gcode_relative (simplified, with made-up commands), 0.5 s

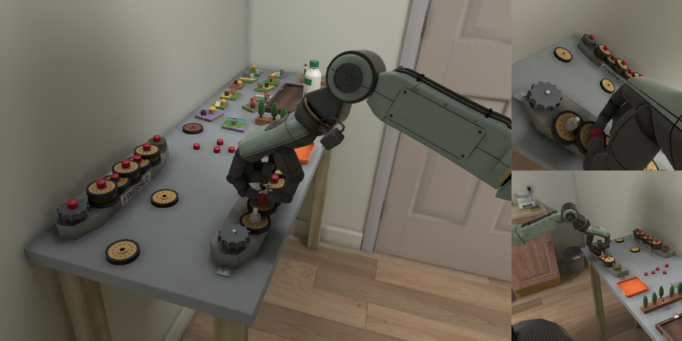R 519 69 789, 0 0 -100, 95 32 0, 4, tips 22 39 128, 24 70 130, 8 53 81, -13 50 72. Base. Camera 185 562 1198, 50 -70 -51, -80 -59 3

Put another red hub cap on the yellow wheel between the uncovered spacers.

G91 G1 X0.6 Y0.1 Z-2.6 A0.0 B0.0 C0.0 S1.3
M100 (thumb) -0.3 -1.4 0.9
M100 (index) -0.4 1.3 0.9
M100 (ring) 0.0 -0.1 1.4
